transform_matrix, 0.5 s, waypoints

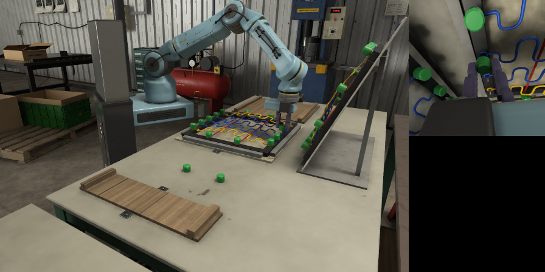R 324 -560 55, 0 0 -100, -51 86 0, 21. Base. Camera -365 -1263 375, 43 83 -36, 89 -46 0
matrix: -0.861 -0.509 0.001 0.324 -0.509 0.861 -0.001 -0.560 0.000 -0.002 -1.000 0.055; gripper: 0.021
base: 0.000 0.000 0.000

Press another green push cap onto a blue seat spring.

matrix: -0.860 -0.510 0.000 0.324 -0.510 0.860 -0.002 -0.560 0.001 -0.002 -1.000 0.041; gripper: 0.000
